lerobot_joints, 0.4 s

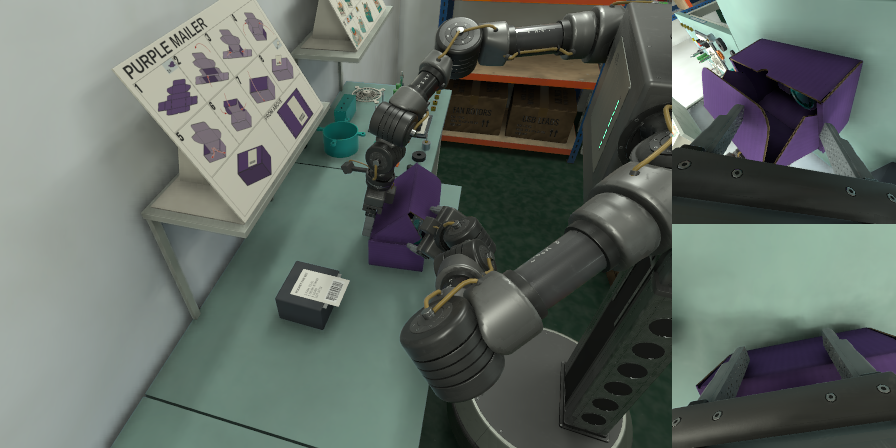R joints 89 -12 -119 64 -60 1 -19, 571 51 71, 17 3 -98, 16 -99 0, 87. L joints 65 51 -113 135 8 -42 -73, 420 107 131, 52 -64 -57, 31 76 -57, 90. Torso joints 786. Base. Camera 301 856 841, 30 -67 -68, -93 -37 -5
{"right_j1.pos": 88.7, "right_j2.pos": -12.3, "right_j3.pos": -118.6, "right_j4.pos": 64.4, "right_j5.pos": -60.2, "right_j6.pos": 1.1, "right_j7.pos": -19.2, "right_grip.pos": 79, "left_j1.pos": 64.6, "left_j2.pos": 50.6, "left_j3.pos": -113.0, "left_j4.pos": 134.6, "left_j5.pos": 8.2, "left_j6.pos": -41.9, "left_j7.pos": -72.8, "left_grip.pos": 82, "t1.pos": 785.8, "forward.pos": 0.0, "left.pos": 0.0, "turn_left.pos": 0.0}

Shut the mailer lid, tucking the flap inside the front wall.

{"right_j1.pos": 87.7, "right_j2.pos": -12.7, "right_j3.pos": -119.2, "right_j4.pos": 63.1, "right_j5.pos": -59.5, "right_j6.pos": 1.1, "right_j7.pos": -19.9, "right_grip.pos": 79, "left_j1.pos": 40.2, "left_j2.pos": 47.1, "left_j3.pos": -104.9, "left_j4.pos": 126.2, "left_j5.pos": 45.3, "left_j6.pos": -29.7, "left_j7.pos": -129.7, "left_grip.pos": 82, "t1.pos": 786.3, "forward.pos": -0.1, "left.pos": 0.0, "turn_left.pos": 0.0}
